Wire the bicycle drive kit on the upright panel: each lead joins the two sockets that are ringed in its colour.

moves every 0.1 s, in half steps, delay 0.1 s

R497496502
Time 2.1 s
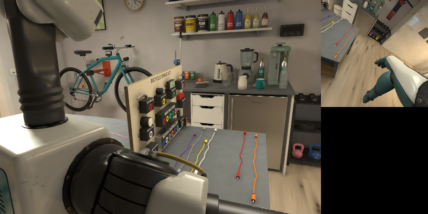C517 R600545353500600500559500581096t515488623i521606624m504606625r487607622l472604602e567563294

Rm500498500
Ri498500500m500481499r500489501l500498501
Ri496500500m500456485r500458494l502476507
Ri495500500m502445462r502437467l506446496
Rm502458456r503449447l507439468
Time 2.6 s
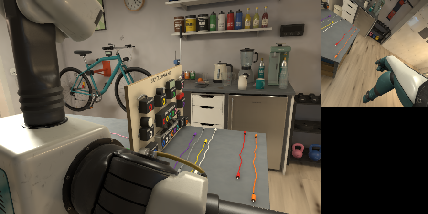C517 R600545353500600500559500581086t515488623i518605624m504573618r487578620l473590608e567563294

Ri498500500m502482469r502476456l505461455
Rr501496479l501489465
Rm500499494l500501483
Rt500501500i500499500m500500495r500501495
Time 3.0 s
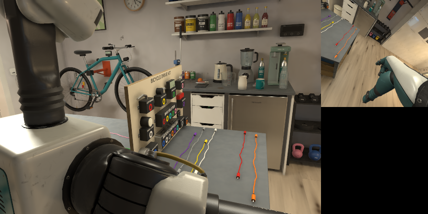C517 R600545353500600500559500581072t515488623i516605624m506544579r490539570l478539564e567563294

R499498510503498501500t500511501i500489501r500501496l501500497
R499504526508496505500t500514501i500488501
R500512542511494507500t500514499i499485495
R500518554515494510500t500511493i500486488
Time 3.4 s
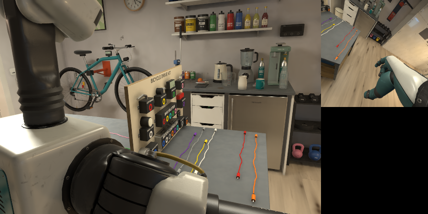C517 R600546356498600503558499582054t515499624i516594625m506544574r490540566l479539560e567564295

R502524569520492514500t500513485i500486483
R501530583526488517500t500511485i501490488
R501538595529486518500t501511489i501490494
R499540599532488518500t501510495i501490499
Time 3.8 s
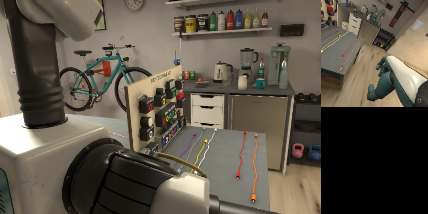C517 R600552370487598517552492585030t516515610i516576608m506544574r490540566l479539560e567569300

R497542600532488518500i501495500
R494542599533488520500t501503499i501495500
R491542598533488520500
R489544598533490520500
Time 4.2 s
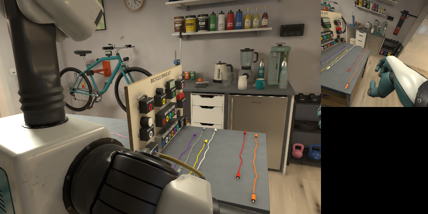C517 R599560391472589535547480586017t517523606i517568608m506544574r490540566l479539560e566579309

R486544597532490518500t500503500
R485546595532492518500
R480546596535492519500t500504500
R478546592535492519500t500500499i500498499
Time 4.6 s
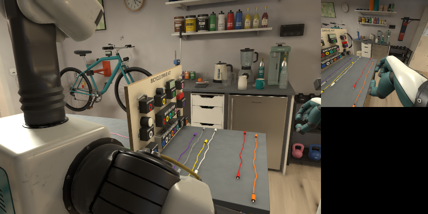C517 R597569411458575551544468584014t517526606i518566608m506544574r490540566l479539560e562589319

R474546593535492519500t501504498i501494497m500500498r500500498l500500498
R471546592533494520500t500501500i500498499m501500500r500500499l500500499
R466548595533496520500t500505499i500496499m500500498r500500498l500500498
R461546595533498520500t500499501i499503502m500500501r500500501l500500501
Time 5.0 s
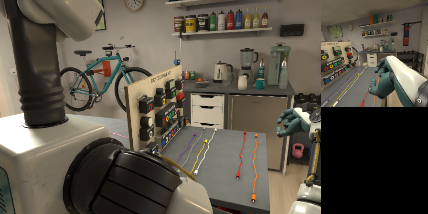C517 R592579430446555563545456577010t517528605i518563606m506543573r490540565l479539559e555598330

R459544592533498520500t500499501
R458540586530500519500
R461534575526500517500
R465524558520502514500i500501500
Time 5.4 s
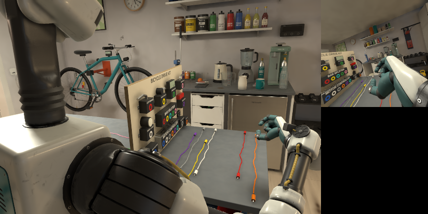C517 R584587448439533572551447567011t517528606i517565608m506543574r490540566l479539560e546605342

R472516543515502510500
R477510532510502508500
R485506521506502506500
hold
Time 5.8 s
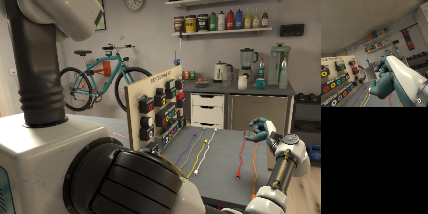C517 R579590457438521575556444562012t517528606i517566608m506544574r490540566l479539560e541606348

R496498500
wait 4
R495494499
R493492500
hold
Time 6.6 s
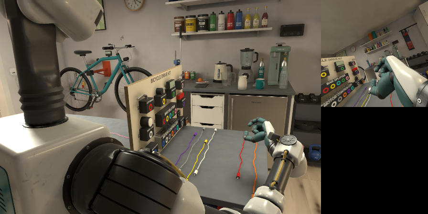C517 R579591457438520576557444561012t517528606i517566608m506544574r490540566l479539560e540607349

hold
hold
R491490501503498493500
R484482505506496487500
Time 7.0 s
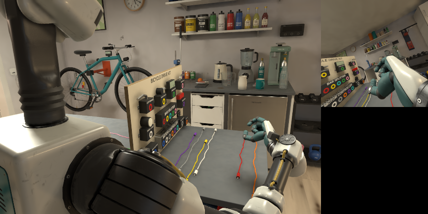C517 R578590458438520576556444561012t517528606i517566608m506544574r490540566l479539560e540607349

R476474507508496481500
R471470510508496479500
R463464513510494473500
R460458515513492467500
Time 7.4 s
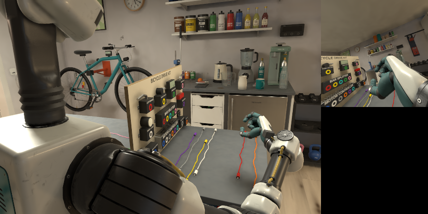C517 R574586459439524575547435559012t517528606i517566608m506544574r490540566l479539560e540606351

R456454517512492462500
R454454516514492461500
R454454516515492463500
R455454515515492463500
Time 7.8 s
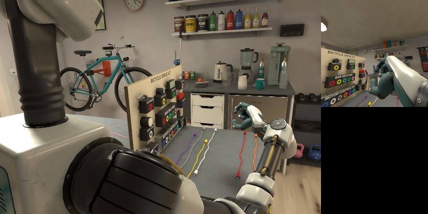C517 R566579462442533575526420555012t517528606i517566608m506544574r490540566l479539560e539604355

R454452516515492463500
R454456513515492463500
R454458513516492465500
R454456513515492463500
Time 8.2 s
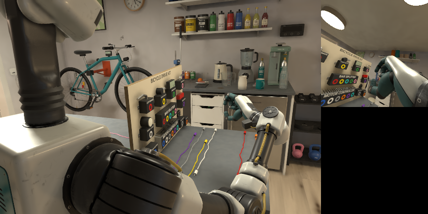C517 R558570466447539575501411546012t517528606i517566608m506544574r490540566l479539560e537601361

R454456513515492463500
R453458512515492463500
R453458512516492465500
R453458512516492465500
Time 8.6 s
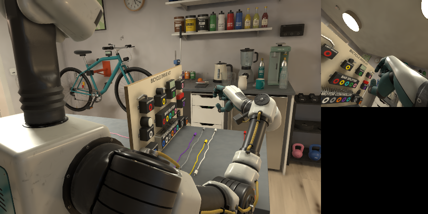C517 R550563468453543577477410536012t517528606i517566608m506544574r490540566l479539560e536597366

R456460512516492465500
R460464510515494467500
R465468507511494472500
R471474506508496479500
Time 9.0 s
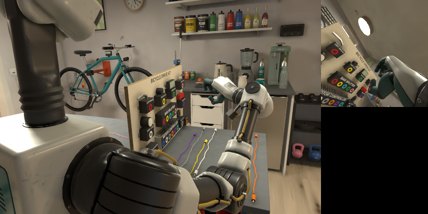C517 R542556471459545580455414525012t517528606i517566608m506544574r490540566l479539560e533593372

R479480503507496484500
R483486503506496487500
R489490502
hold
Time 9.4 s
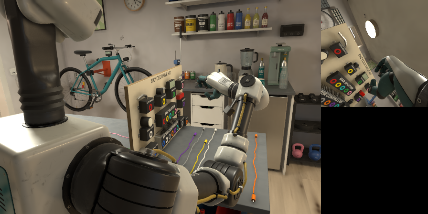C517 R539553472462545581445419520012t517528606i517566608m506544574r490540566l479539560e532591375

hold
R503506486496500500500
R514518473489500502500
R522530459485500502500
R526536450480500502500
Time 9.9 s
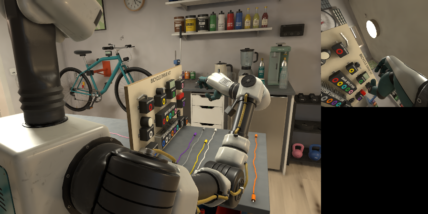C517 R540555469462548579445419522012t517528606i517566608m506544574r490540566l479539560e533591374

R531548435475500501500
R535556426471500501500
R539560416467500503500
R537560415465500504500
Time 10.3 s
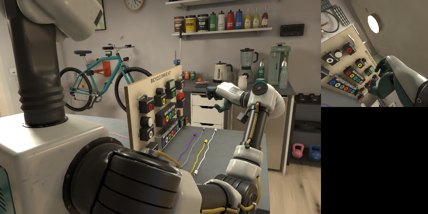C517 R546565457462559571446423535012t517528606i517566608m506544574r490540566l479539560e538597365

R538562412464502503500
R535562414466502502500
R534562412466502502500
R531560412464502503500
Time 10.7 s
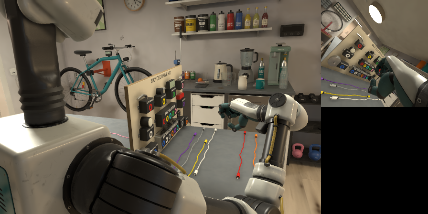C517 R555578440461573556448432552012t517528606i517566608m506544574r490540566l479539560e545601350

R530560410464502503500
R529560408464502503500
R529560408464502503500
R528558406464504503500
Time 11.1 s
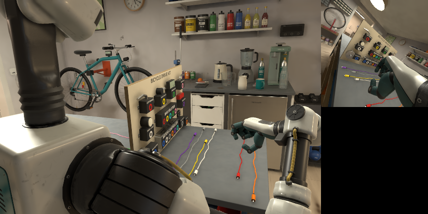C517 R561591421460583538451446568012t517528606i517566608m506544574r490540566l479539560e550603335

R528558406464504503500
R525558406464504503500
R525556406464504503500
R522554405465504500500
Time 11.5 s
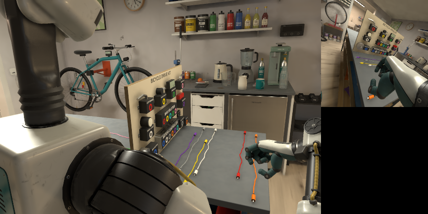C517 R567603402459590518454463581012t517528606i517566608m506544574r490540566l479539560e553602320

R522554405465504500500
R520552409466504502500
R517542423472504503500
R511534437478504502500
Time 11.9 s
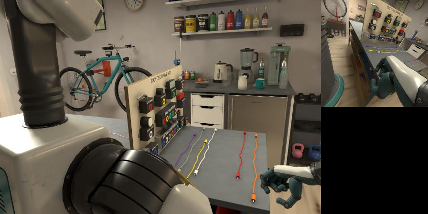C517 R572615382459591498457482588012t517528606i517566608m506544574r490540566l479539560e555599306

R508524451481502500500
R505518462486502499500
R503508477491500501500
hold
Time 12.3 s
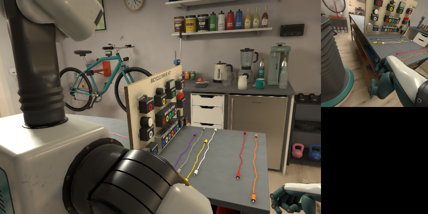C517 R575621371458590487459494591012t517528606i517566608m506544574r490540566l479539560e555597300

hold
hold
hold
hold
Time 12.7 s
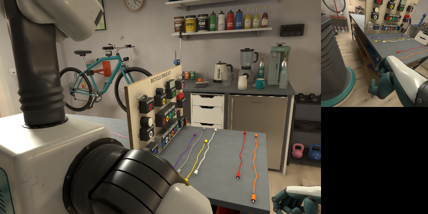C517 R575621370457589485459495591012t517528606i517566608m506544574r490540566l479539560e555597300

B501501506
B503502518
B506504532
B508505544
B510507554
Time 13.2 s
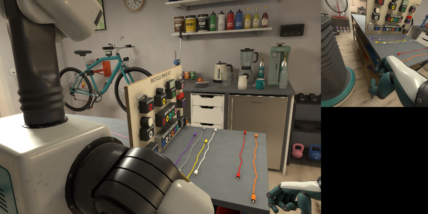C517 R573621377458589484455495589012t517528606i517566608m506544574r490540566l479539560e557597306

B511508564
B512509571
B513509578
B514510582
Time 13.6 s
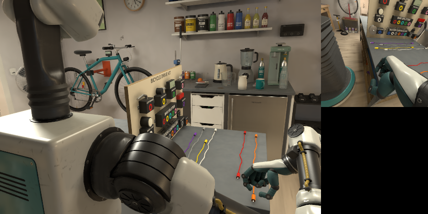C517 R565621404461589477440495580012t517528606i517566608m506544574r490540566l479539560e560597330

B514510582
B514510580
B513510576
B512509571
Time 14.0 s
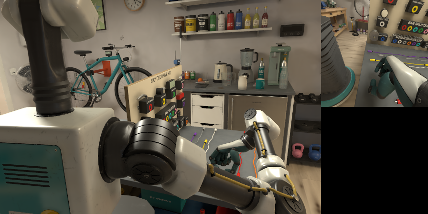C517 R546622436468589468423495564012t517528606i517566608m506544574r490540566l479539560e559597364

B511508563
B509506553
B507505541
B505503529
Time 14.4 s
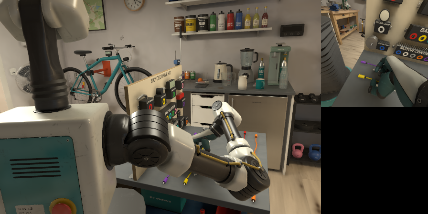C517 R526621458474589463413495549012t517528606i517566608m506544574r490540566l479539560e552597389

B503502517
hold
hold
hold
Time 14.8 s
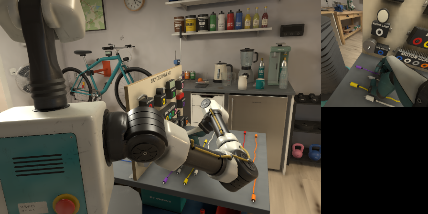C517 R519622464477589461410495543012t517528606i517566608m506544574r490540566l479539560e549597397

R507504491496498498500 B500500500
R515512486493498497500
R520516483492496495500
R519514484492498495500
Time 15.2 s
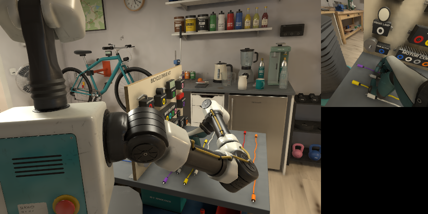C517 R521623463478589459410497543012t517528606i517566608m506544574r490540566l479539560e549597397

R512506488
R503500493
hold
hold
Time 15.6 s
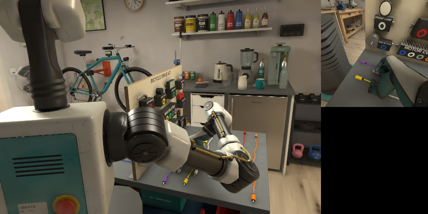C517 R524625461480588456409500542012t517528606i517566608m506544574r490540566l479539560e549597396

hold
hold
R497498499
hold
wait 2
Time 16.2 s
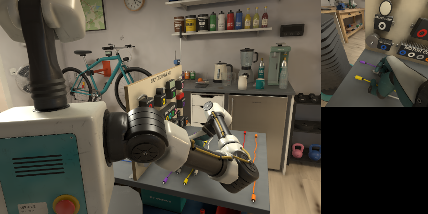C517 R524625461480588456409500542012t517528606i517566608m506544574r490540566l479539560e549598396

R489514478500498500500
R480532458500496500500
R472544442500494500500
R472544442
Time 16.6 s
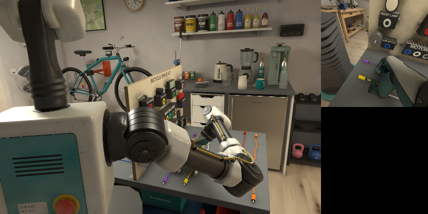C517 R521630456481588456409500540012t517528606i517566608m506544574r490540566l479539560e551598393

R479546457500496500500
R487542475
R493536492
R498526497
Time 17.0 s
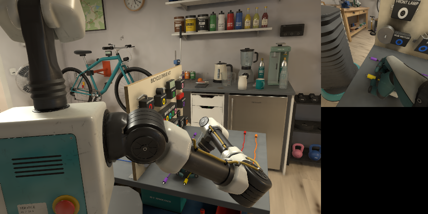C517 R518639449482587455408500538012t517528606i517566608m506544574r490540566l479539560e552599384

R497516499
R499510498
hold
hold
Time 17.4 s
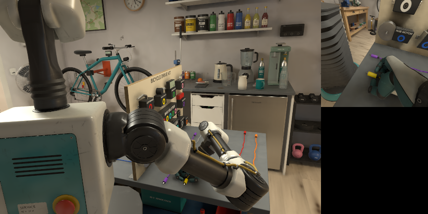C517 R518642449481587455408500538012t517528606i518566608m506544574r490540566l479539560e551602384

hold
Rt500505500i500495500
hold
hold
Ri501495500
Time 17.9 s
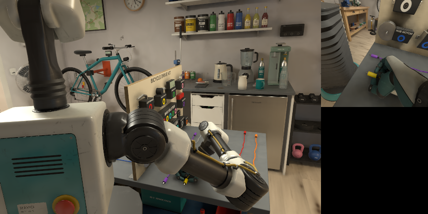C517 R518642449482588455408500538006t518532606i518562608m506543574r490540566l479539560e551602384

Ri501495500
Rt500497500i501495500
Ri500495500
Rt500500499i500499499
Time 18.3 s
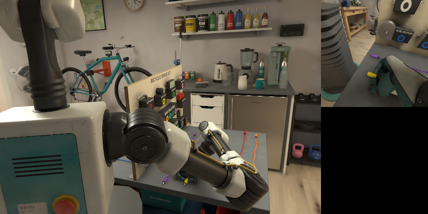C517 R518642449482588455408500538004t518532606i519558608m506543574r490540566l479539560e551602384

Rt500504499i500498498m500500498r500500498l500500498
Rt501507498i501497497m500500497r500500497l501500497
Rt500504499m500500497
R497498499t500502500i501497500m500500497r500500497l501501497
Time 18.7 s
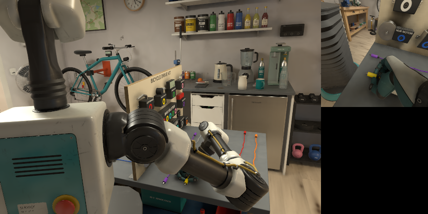C517 R518643449482587455408500538001t518534605i519557607m506544572r490540564l479539557e551602384

Ri500498500m500500497r500500497
Rm500500497l500500498
Ri500497498m500500497r500501498l500500498
Rt500503499i501496498m500500497r500501498
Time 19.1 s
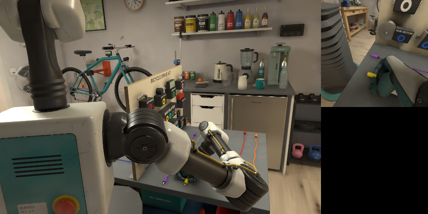C517 R518642449482588455408500538001t518534606i519557608m506544568r490540561l479540555e550602384

R499490498t500506497i501493496r500501498l500501498
R501480497t500508496i501491495m500501498r500501498
R511472496t500507496i501492496m500501498r500501498l500501498
R524470490t500503499i501495498m500501498r499501498
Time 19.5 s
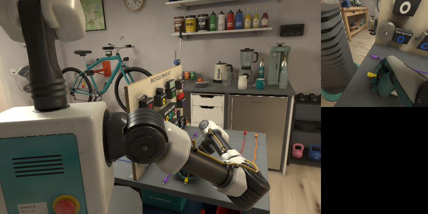C517 R518641448482588455408500538001t518534606i519556607m506544565r490541558l479541553e551601384

R546466484i501496498m500501498
R568466478r499501498l500501499
R589482473500502500500
R599500466
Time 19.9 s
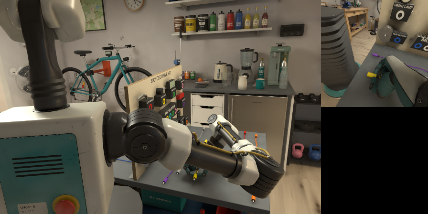C517 R529635445482588455408500538002t517534606i519557608m506545563r490542556l478542551e559590382

R604498463
R605488465
R594496467
R580516471
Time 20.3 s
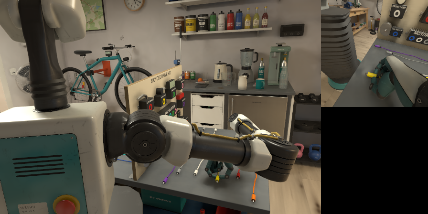C517 R550635439481588456408500539002t517534606i519557608m506545563r490542556l478542551e565576378

R556528476t501504498r500501500
R537528485
R516524492t501505497i501494497
R502520496t500502498i500497498
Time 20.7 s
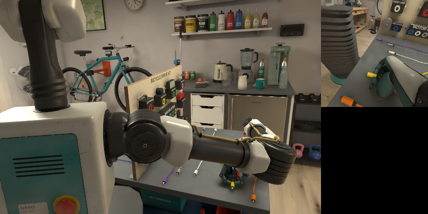C517 R561640435481587456408500539002t518534606i519557608m506545563r490543556l478542551e564578379

R496512498t500501500i500499500
Rt500499500i500501500
Rt500496500i500503500
R499498498500502500500t500494502i500505500
